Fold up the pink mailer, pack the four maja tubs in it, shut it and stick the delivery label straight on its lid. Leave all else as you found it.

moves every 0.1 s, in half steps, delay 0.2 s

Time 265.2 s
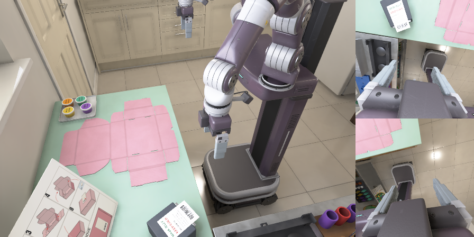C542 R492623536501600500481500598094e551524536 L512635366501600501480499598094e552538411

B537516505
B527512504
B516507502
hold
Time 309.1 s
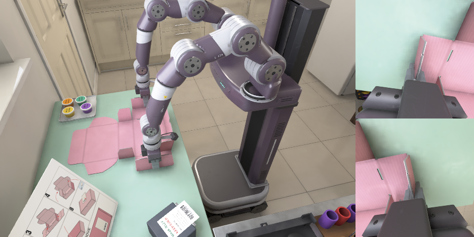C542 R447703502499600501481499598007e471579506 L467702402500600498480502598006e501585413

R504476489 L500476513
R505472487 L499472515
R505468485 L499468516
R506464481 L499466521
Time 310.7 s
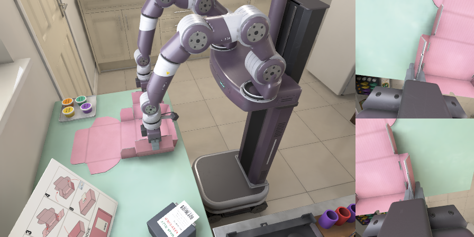C542 R451690496500600499481501598006e478566503 L469690409500600500481500598006e505572418

L507510492
hold
R501498503500500500525 L502498501500500500525
hold
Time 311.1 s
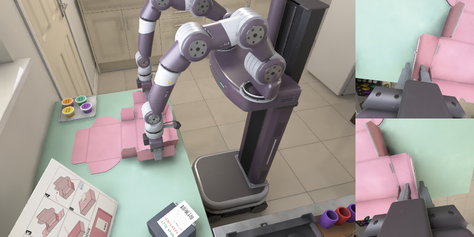C542 R451692499500600499481501598025e476569505 L470692406500600500481500598025e505575416

hold
hold
R502492501 L502492501
R500462500 L500460500
R501430498 L497426501
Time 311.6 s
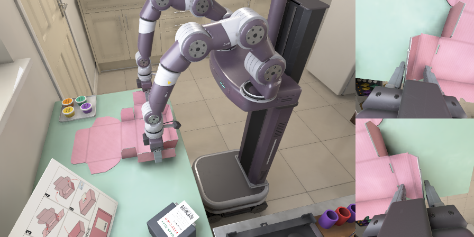C542 R451692499500600499481501598050e476569505 L470692406500600500481500598050e505574416

R504418489 L492414506500506500500
R507424475 L482418511498514499500
R509442448 L468442512498536499500
R515462425501500498490 L459470514501558498505
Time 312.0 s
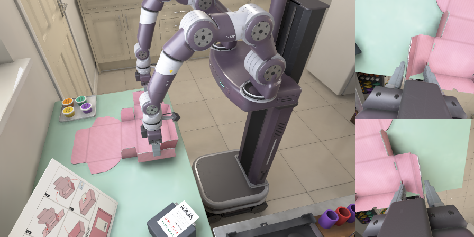C542 R451676496499600499481501598050e484556505 L467675407500600500486500599050e510563418

R517480413 L453486514501568498500
R519494407500500500476 L451494515500570500517
R521508408 L452500515500572500500
R522520412498498499482 L454504516499572502512
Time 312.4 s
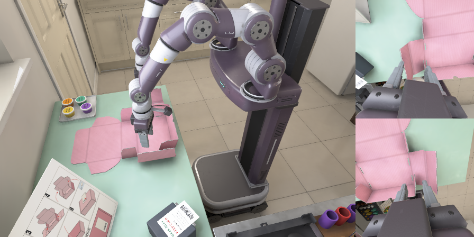C542 R453671481500600500481500598026e489555495 L459671410501600500526500597067e506565420

R518540422 L455510514499572502500
R516558436 L457516515499570502511
R512576453 L459522515499570502500
R508586471 L464530513499568502504
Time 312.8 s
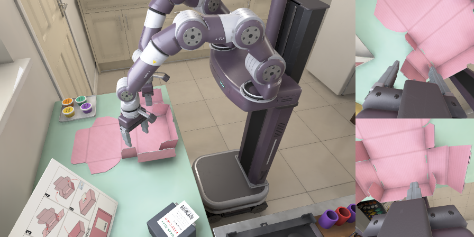C542 R457678463500600500480500598000e489563484 L448673413501600500572500569090e500571422

R505592485 L470546515499562502500
R504586495 L478554516499550502500
R503554499 L489536509499530502500
R502518501 L499512504
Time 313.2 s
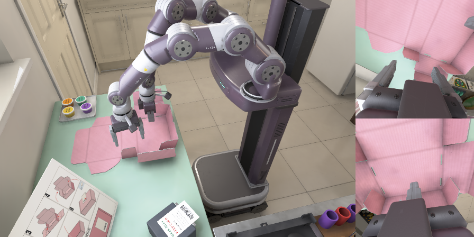C542 R458698457501600500480500598000e485579478 L440683416501600500597499523094e494582423

hold
hold
hold
hold
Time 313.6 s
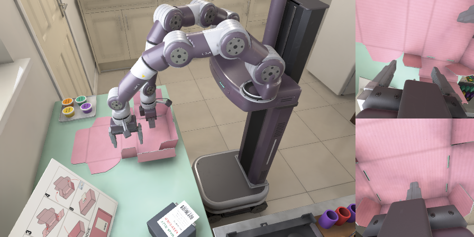C542 R458701457500600500480500598000e485581477 L440685417500600500598500519094e494583423

hold
R501500503 L502498501
hold
R502500501
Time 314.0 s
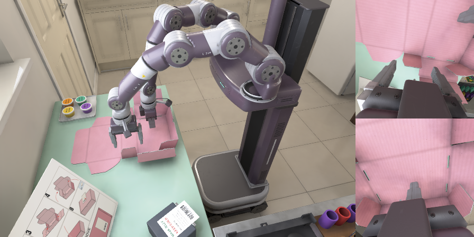C542 R458701458500600500480500598000e485581477 L440685416500600500598500519094e494583423

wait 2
R502514501 L502514501
R504532501 L504530499
R504534501 L505538498
R502528501 L503536499
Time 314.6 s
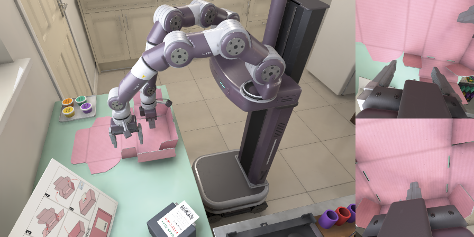C542 R459705457500600500480500598000e484584477 L440689416500600500598500519094e493586423

R499520502 L504534499500500500500
R497516501 L506532500
R496518501 L506522500
R494518500 L508508501
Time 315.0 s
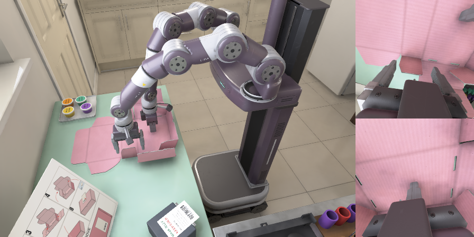C542 R459708457500600500480500598000e483587476 L441696416500600500598500519094e492592423

L512498502
L516490503
L520484505
L525480507
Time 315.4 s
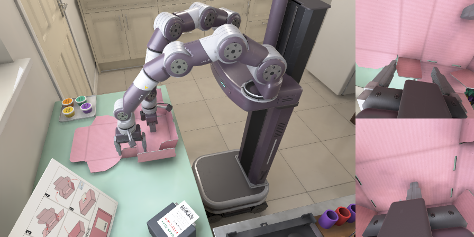C542 R459708457501600500480500598000e483588476 L442697416499600500598501519094e493590423

L532478507500500494500
L537478509501500492500
L545478509503500486500
L552480509504500482500
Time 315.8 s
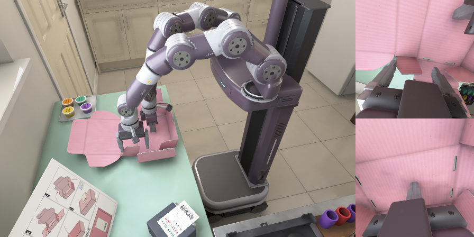C542 R459708457501600500480500598000e483588476 L446691417499600499598501519094e495583423

L557486511504500482500
L559496512503500484500
L557504511502500488500
L554512510501500490500
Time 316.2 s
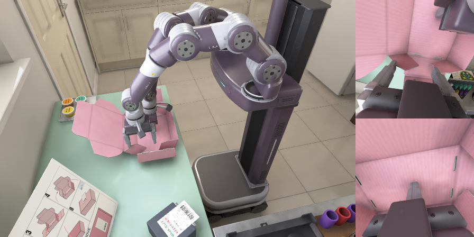C542 R459708457501600500480500598000e483588476 L457686419507600501598493519094e498576424

L547518510502500488500
L540520507
L521518505501500496500
L508516503500500500494
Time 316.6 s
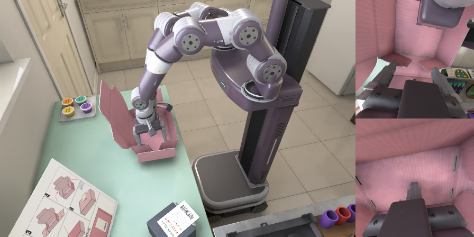C542 R459708457501600500480500598000e483588476 L466687421510599502598490519094e501574424

R496516501 L497516501500500500500
R496514501 L496516501500500500491
R497512501 L493518502499500504500
R499510502 L494520504498500506492
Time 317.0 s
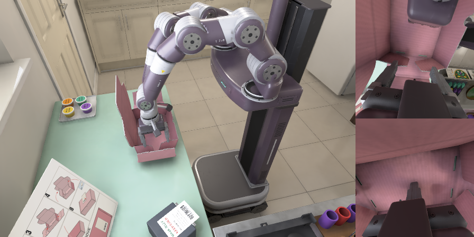C542 R459708457500600500480500598000e483588476 L467689421507600501598493519078e501574425

R500508500 L496522505500500506500
R502498501 L498522506500502506496
R501462503 L501524504
R501418504
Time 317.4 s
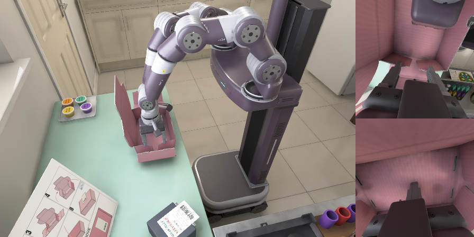C542 R459708457500600500480500598000e483587476 L465690421500600500598501519063e502573425

R497394508499502502500
R495394513499502504500
R494396523494500511500
R493402533488500517500
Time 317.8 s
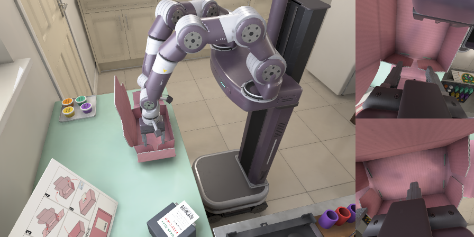C542 R459688459498600499481501598000e488570481 L465690421499600499598501519063e502573426

R487412550486500523500
R483424568486500527500
R478442583487502532500
R475460593489502532510
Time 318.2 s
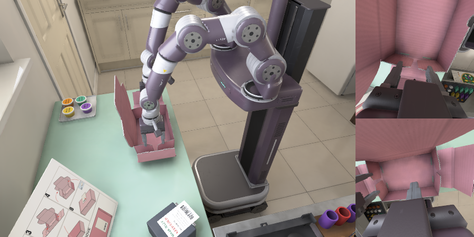C542 R457671467484598490480507598000e495551493 L465690421499600499598501519063e502573426

R473480598495502534509
R468494605497504533504e484496558 Le496516501
R469508603490502518500
R473518592480500497512
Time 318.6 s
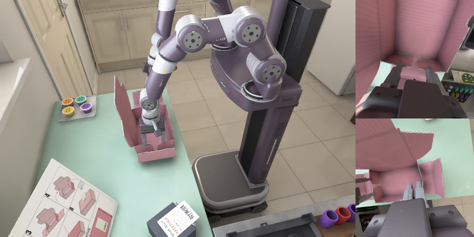C542 R452664487460590483479509597008e496546506 L465690421499600499598501519063e503574426

R474528582474498485500
R477534573471496480505
R482540557471496480500
R487546544471496480505
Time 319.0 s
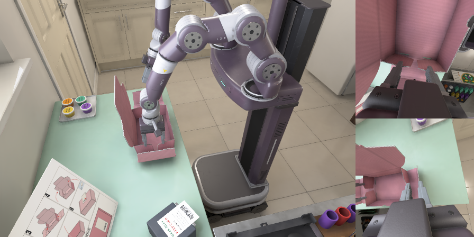C542 R446668506463587468479526594025e485551527 L465690422499600499598501519063e503573426

R491550526469494479500
R494556511469494479500
R500562487474496483500
R506562470481498487500
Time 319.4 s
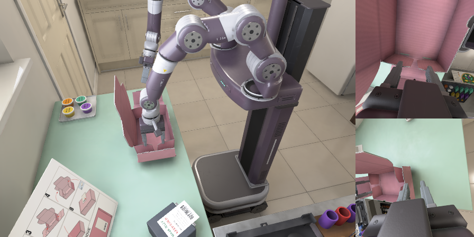C542 R444678514478582446482551584030e476567541 L465690422499600499598501519063e503573426

R505538474490500492500
hold
R500500494
hold
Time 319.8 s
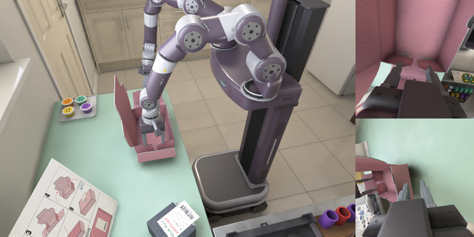C542 R445689511486576436486562577030e471577542 L465690422499600499598501519063e503573426

hold
L506520500
L508520501501500496496
hold
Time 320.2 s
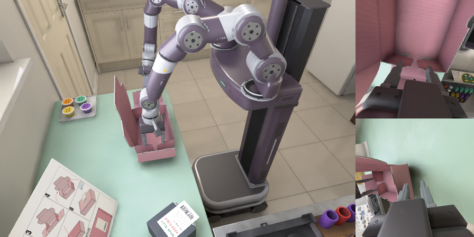C542 R445689510486576437486562577030e471577542 L465690422499600499598501519063e503573426

L509518499501500498496
hold
L511514499501500496496
hold
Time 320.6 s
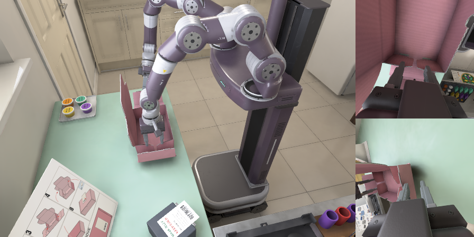C542 R445689510486576437486562577030e471577542 L465690422499600499598501519052e503574426

hold
hold
R507500475494498500500
R509500448488496498533
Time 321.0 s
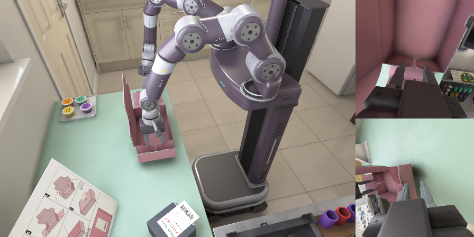C542 R445689510486576437486562577030e471577542 L466691422500600500598500519048e503574426

R514494429
R518486417496500501539 L507512498
R520488416
R519496420498500499493
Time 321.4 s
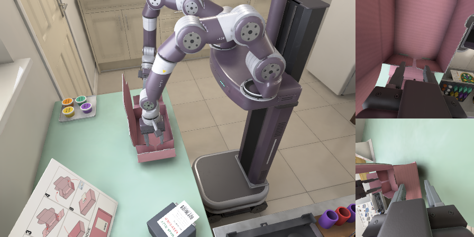C542 R447688499487573433485566574074e470577533 L466691422500600500598500519049e503574426

R518502422
R517506426502498501491
R510508453514500507500
R505508480526502511496
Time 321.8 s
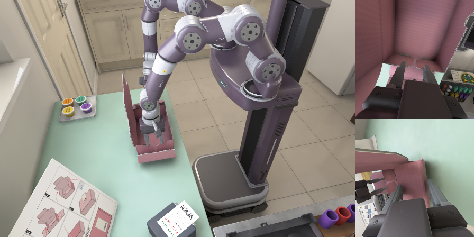C542 R451688480487573433485566574058e470577519 L466691422500600500598500519047e503574426

R502510494534502512500
R501510496536504512496
R501510496535504514500
R503512497534504518497
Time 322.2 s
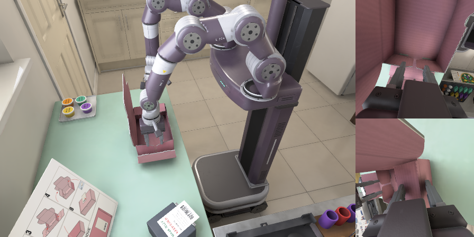C542 R451690477479585451482546587050e474572508 L466691422500600500598500519047e503574426

R503514499531504519500
R503518497531504521500
R498522495528504524500
R493526496524504527496
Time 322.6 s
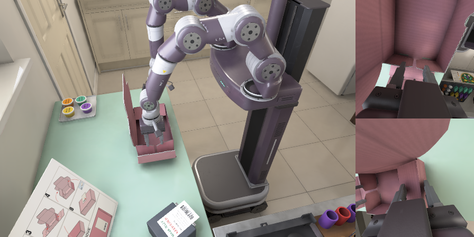C542 R451693477467590470480524595048e480572496 L466691422500600500598500519047e503574426

R485536495519504532497
R479540493514502532500
R485528495507502522500
R492512497
